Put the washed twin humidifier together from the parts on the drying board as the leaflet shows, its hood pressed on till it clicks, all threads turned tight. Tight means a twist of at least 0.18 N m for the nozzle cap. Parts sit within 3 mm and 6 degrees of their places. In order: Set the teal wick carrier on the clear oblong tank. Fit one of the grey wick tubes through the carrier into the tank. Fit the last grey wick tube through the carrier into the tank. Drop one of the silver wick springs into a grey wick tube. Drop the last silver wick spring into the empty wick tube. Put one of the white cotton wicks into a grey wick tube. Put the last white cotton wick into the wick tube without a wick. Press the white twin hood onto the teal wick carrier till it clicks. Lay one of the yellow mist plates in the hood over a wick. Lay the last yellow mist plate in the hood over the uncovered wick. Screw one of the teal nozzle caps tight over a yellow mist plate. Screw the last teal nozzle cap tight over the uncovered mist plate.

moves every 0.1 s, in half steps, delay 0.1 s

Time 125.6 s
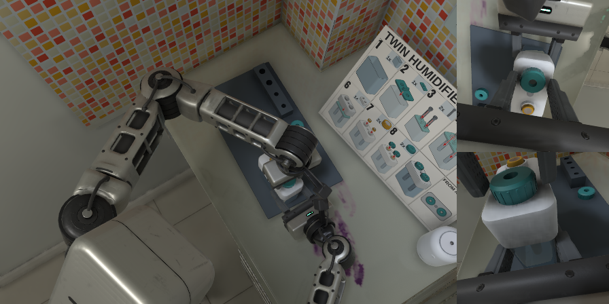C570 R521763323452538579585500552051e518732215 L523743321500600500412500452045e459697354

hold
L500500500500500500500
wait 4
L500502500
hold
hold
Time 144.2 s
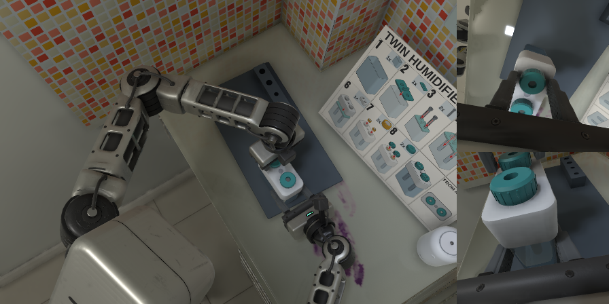C570 R521763323452538579585500552051e518732215 L516743333500600500575500567045e448699357

L500500500500476500500
L500500500
hold
L500500500500500500460
L500500500500500500460
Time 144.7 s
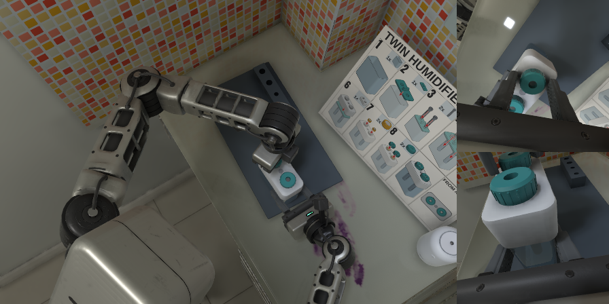C570 R521763323452538579585500552051e518732215 L515743333500600500560500580045e448700357

L500500500500500500465
hold
L500500500500508500500
L500500500500544500500
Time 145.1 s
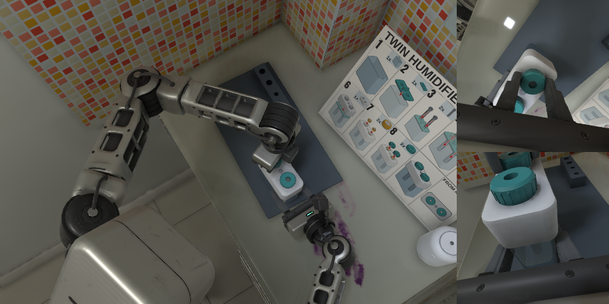C570 R521763323452538579586500552051e518732215 L515743333500600500560500580035e448700357

L500500500500582500500
L500500500500602500500
L500500500500606500500
L500500500500606500500
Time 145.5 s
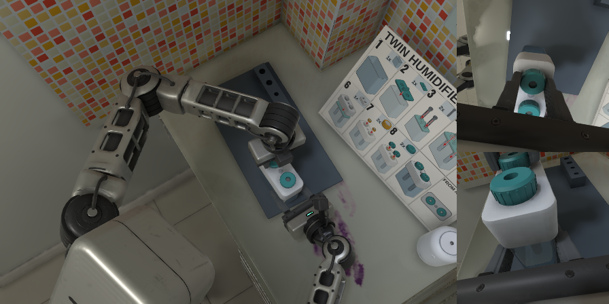C570 R521763323452538579586500552051e518732215 L515743333500600500595500532035e448699357

L500500500500606500500
L500500500500606500500
L500498500500606500500
L500498500500606500500
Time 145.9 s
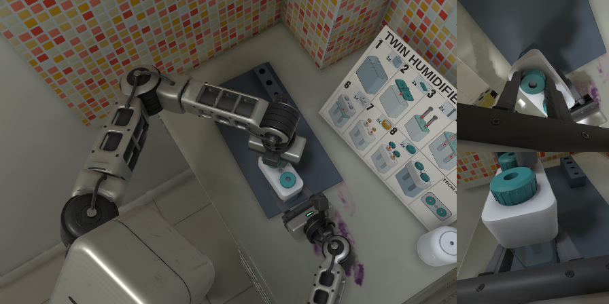C570 R521763323452538579586500552051e518732215 L515743333500600500590500457035e448699357

L500498500500606500500e500488502
L500498500498606500500
L500498500498606500500
L502500500500606500500
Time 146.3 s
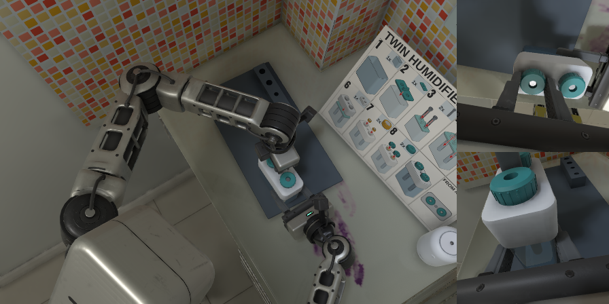C570 R521762323452538579586500552051e518732215 L516743333499600500534500406035e448697357

L502498500500606498500
L500498500498606500500
L500498500498606500500
L500498500498606500500
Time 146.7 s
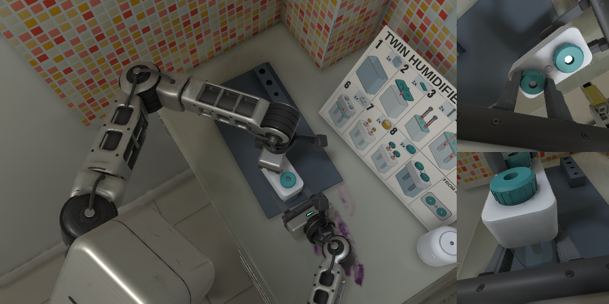C570 R521762323452538579586500552051e518732215 L516743333500600500458500409035e448696357

L500498498498606500500
L500498498498606500500
L500498498498606500500
L500498500498606500500
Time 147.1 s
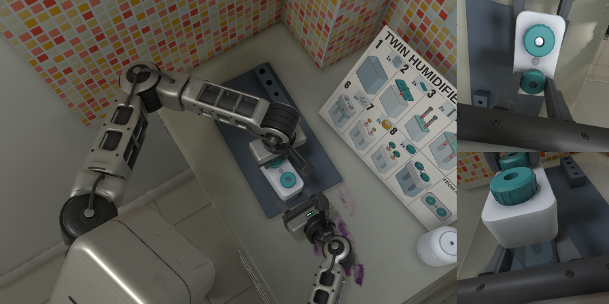C570 R521762323452538579586500552051e518732215 L516743333500600500406500465035e448696358

L500498500498606500500
L500498500498606500500
L500498500500606500500e498490502
L500498500500606500500
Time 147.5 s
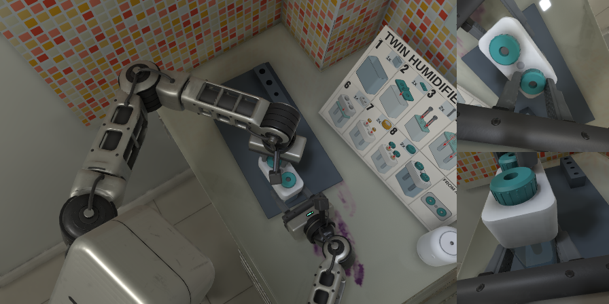C570 R521762323452538579586500552051e518732215 L516743333500600500409500541035e448695358

L500498500500606500500
L500498500498606500500
L498498500498606500500
L500498500500606500500
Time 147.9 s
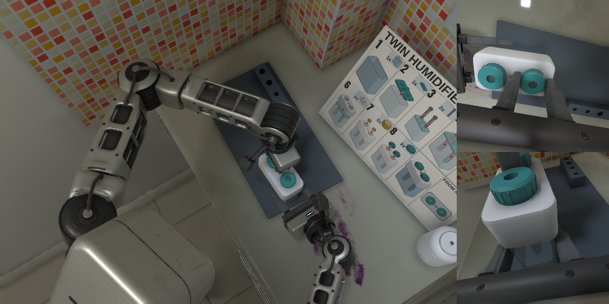C570 R521762323452538579586500552051e518732215 L516743333500600500464500593035e448694358

L500498500500598500500
L500498500500562500500
L500498500500524500500
hold
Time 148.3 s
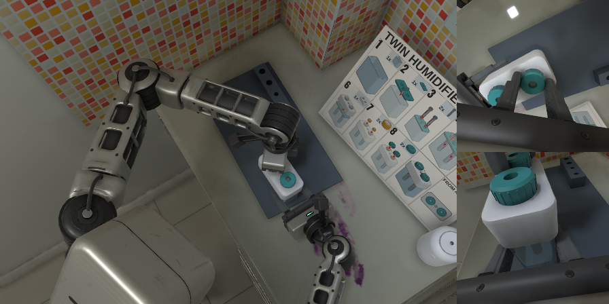C570 R521762323452538579586500552051e518732215 L516743333500600500520500598035e448694358

hold
hold
hold
L500496500
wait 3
L500496500500500500510
hold
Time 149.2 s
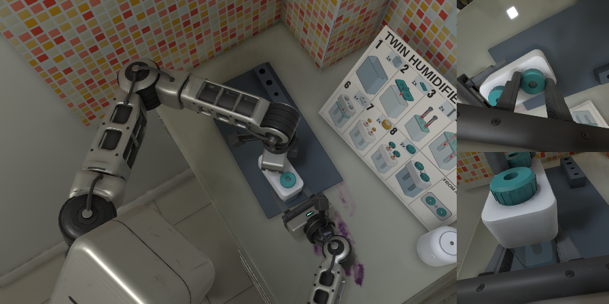C570 R521762323452538579585500552051e518732215 L516743333500600500520500598040e448694358

hold
hold
L500502500500476500500
L500502500500432500500
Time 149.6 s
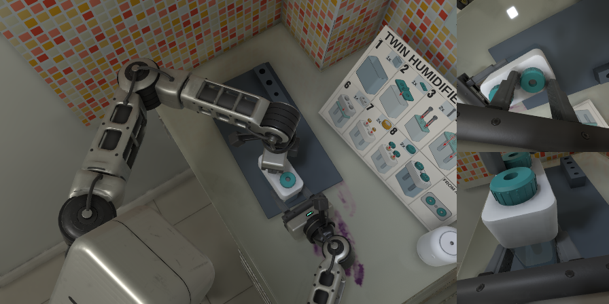C570 R521763323452538579586500552051e518732215 L516743333500600500519500598045e448694358

L500500498500402500500
L500500498500392500500
L500500500500390500500e500498500
L500500500500390500500
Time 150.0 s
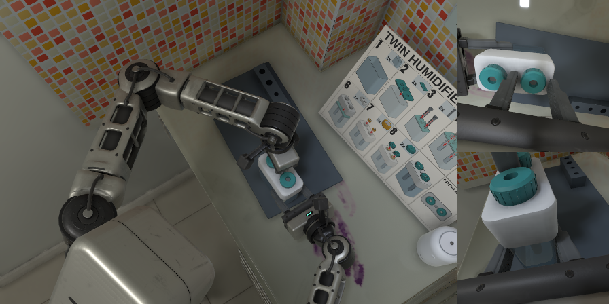C570 R521763323452538579586500552051e518732215 L515743333500600500451500587045e448695358

L500500500500390500500
L500500500500390500500
L500500500500390500500
L500500500500390500500
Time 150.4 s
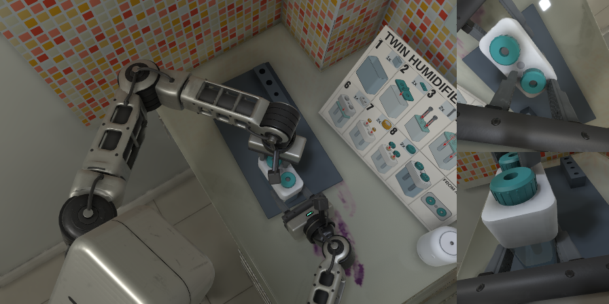C570 R521763323452538579586500552051e518732215 L516743333500600500403500524045e448695358

L500500500500414500500
L500500500500456500500
hold
hold
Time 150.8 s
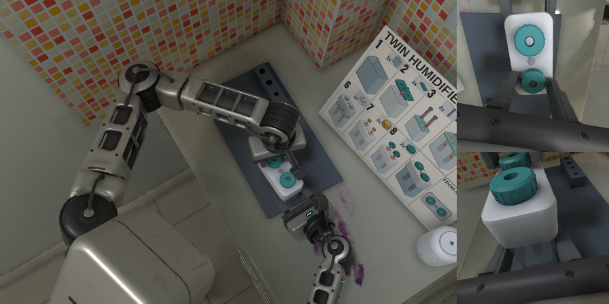C570 R521763323452538579586500552051e518732215 L516743333500600500403500475045e448696358

hold
hold
hold
L500502500
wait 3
